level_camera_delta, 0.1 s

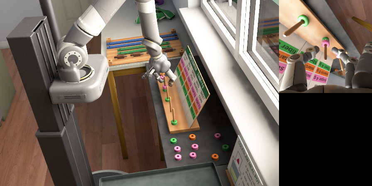R 27 1003 1551, 18 96 21, -77 0 64, 40, tips 0 -32 176, 30 123 159, 0 31 178, -30 124 157. Camera 1083, -6 56 82, 99 11 0

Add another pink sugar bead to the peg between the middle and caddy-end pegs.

R507488506500500500501t500500500i500502499m500500500r500500499
